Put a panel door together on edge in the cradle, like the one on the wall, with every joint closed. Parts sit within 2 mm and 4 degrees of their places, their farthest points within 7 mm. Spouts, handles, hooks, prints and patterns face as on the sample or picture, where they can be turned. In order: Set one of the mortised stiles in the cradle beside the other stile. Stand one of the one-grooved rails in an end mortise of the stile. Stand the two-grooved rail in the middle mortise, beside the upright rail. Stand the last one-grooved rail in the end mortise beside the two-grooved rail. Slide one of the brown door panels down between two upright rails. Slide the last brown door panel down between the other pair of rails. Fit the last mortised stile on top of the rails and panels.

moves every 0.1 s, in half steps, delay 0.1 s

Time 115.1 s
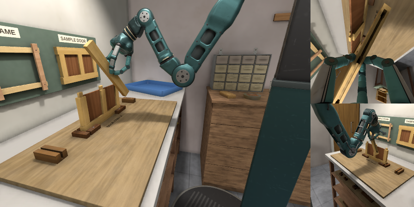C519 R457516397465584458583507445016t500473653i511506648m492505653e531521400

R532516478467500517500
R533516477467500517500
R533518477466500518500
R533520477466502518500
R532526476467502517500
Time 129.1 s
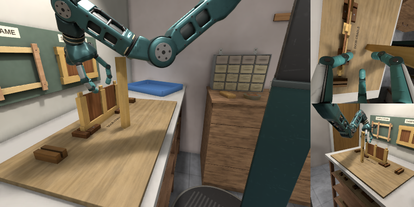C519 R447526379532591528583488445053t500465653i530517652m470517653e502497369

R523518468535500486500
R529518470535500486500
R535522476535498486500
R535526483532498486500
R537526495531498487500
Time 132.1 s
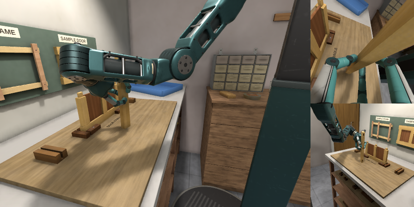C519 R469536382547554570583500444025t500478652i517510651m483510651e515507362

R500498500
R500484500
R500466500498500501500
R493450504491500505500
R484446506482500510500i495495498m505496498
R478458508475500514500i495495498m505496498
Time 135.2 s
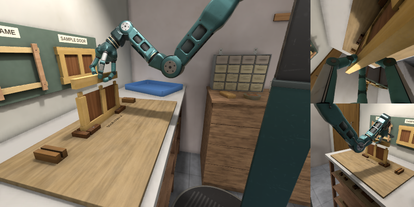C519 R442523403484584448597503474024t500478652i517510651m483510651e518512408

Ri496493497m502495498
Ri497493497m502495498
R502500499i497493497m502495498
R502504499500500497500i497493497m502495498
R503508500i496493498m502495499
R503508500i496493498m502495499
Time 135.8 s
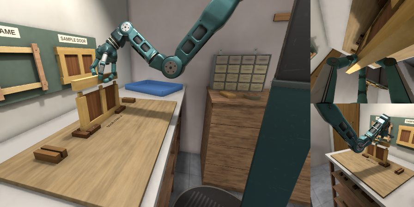C519 R442524403484584448597502474025t500478652i517510651m483510651e519513408

R503508500i496493498m502495499
R500508500i496493497m502495498
R500508500i496493497m502495498
R500506500i496493497m502495498
R500504500i497493497m502495498
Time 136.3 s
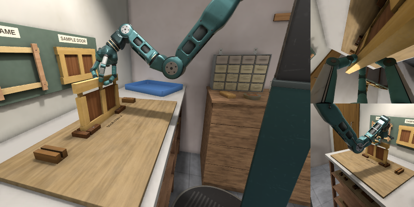C519 R442526403484584448597502474025t500478652i517510651m483510651e520513408

R500504500i497493498m502495499
R500506500i497493498m502495499
Ri497493498m502495499
Ri497493498m502494499
Ri497493498m502494499
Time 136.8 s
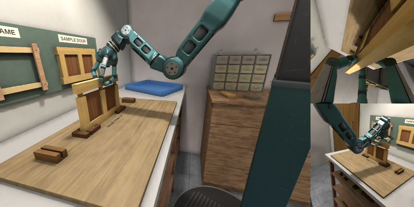C519 R442527403484584448597502474025t500478652i517510651m483510651e520514408

Ri497493498m502494499
Rt500506498i497495498m501496499
Rt500502499i499498499m500499499
Rt500499500i501500500m499500500
Rt500499500i501501500m499501500
Rt500498500i502501500m498501500
Rt500498500i503502500m497501500
Rt500494500i506504501m494504501
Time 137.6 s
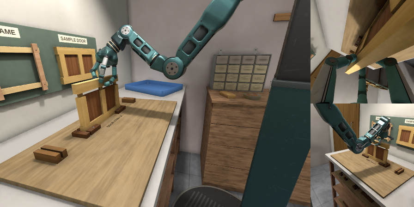C519 R442527403484584448597502474029t500475652i519511651m481511651e520514408

R500500500t500489500i512507501m489506501
Rt500489500i512507501m488507501
hold
hold
hold
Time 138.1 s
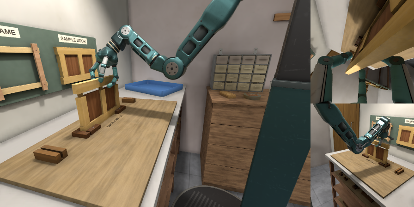C519 R442527403484584448597502474058t500462652i532519652m468519653e520514408

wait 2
R499506496504500499500
R498512491510500497500
R498520486516500494500
R497526481520500493500
R498530479523500493500
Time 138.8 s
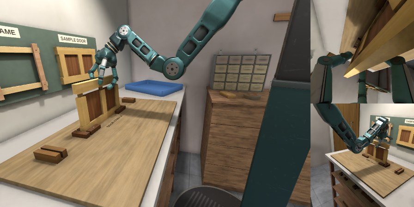C519 R442531401487589456597501474058t500462652i532519652m467519653e520514404

R496530480523500493500
R497528481523500493500
R497528481523500493500
R496530480523500493500
R496530480522500492500
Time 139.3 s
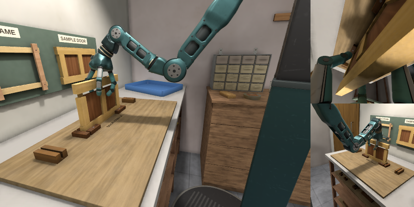C519 R441539396493597476597501474058t500462652i532519652m467519653e519515396

R497526481520500493500
R498522486517500496500
R499520490512500498500
R499518496506500498500
R499518498
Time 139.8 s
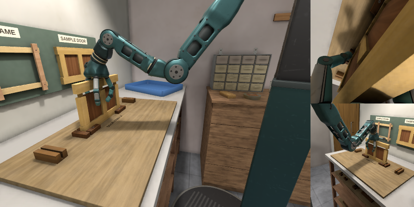C519 R440545393498600491597500474058t500462652i532519652m467519653e519515391

R500518500
R503522500
R500524500
R501528502
R501528502
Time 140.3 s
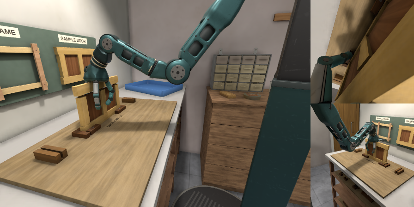C519 R440549393498600493597500475058t500462652i532519652m467519653e520516391

R503530500
R504534499
R504540499
R504544499
hold
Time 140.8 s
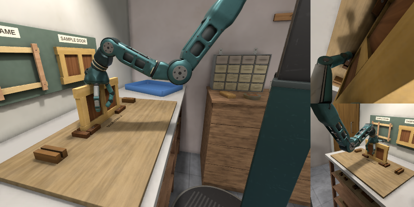C519 R440551393495600494597503474058t500462652i532519652m467519653e520516390

R506544498
hold
R507544496
hold
hold
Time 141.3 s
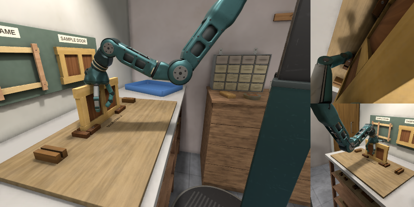C519 R439551393494600495597504474058t500462652i532519652m467519653e521516390

R507528496t500497500i503501500m498501500
R507508496t500492500i507504500m493504500
R503476497t500486500i512507500m488507500
R502440499t500483500i515509500m485509500
R500410500t500482500i516509500m484509500
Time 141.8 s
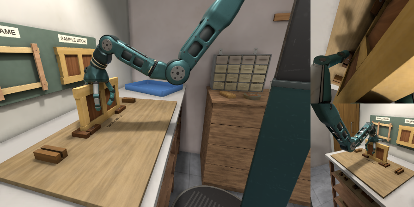C519 R440547393498600493597500474078t500452653i541523652m459523653e520516390

R503402500t500484500i514508500m485508500
R503402500t500490500
R503408500i505503500
R519426494
R542446488
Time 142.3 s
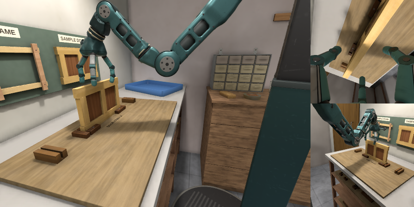C519 R442520392498600492597500474115t500434653i557533653m443533653e509508391

R560466484
R567482483
R558494485
R538498489
R517500496
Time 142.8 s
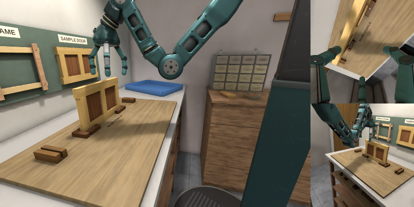C519 R457515388498600492597500474116t500434653i557533653m443533653e513511389

hold
hold
hold
hold
hold
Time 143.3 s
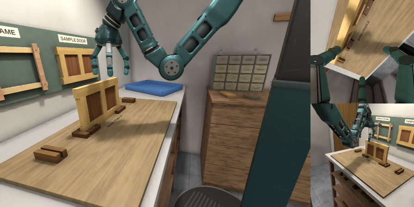C519 R457515388498600491597500474116t500434653i557533653m443533653e514511389

hold
hold
hold
hold
hold
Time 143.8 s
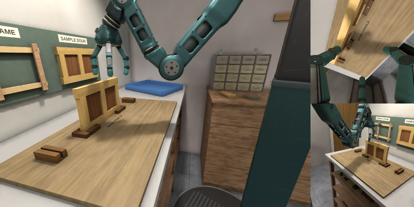C519 R457515388498600491597500474116t500434653i557533653m443533653e514511389

done
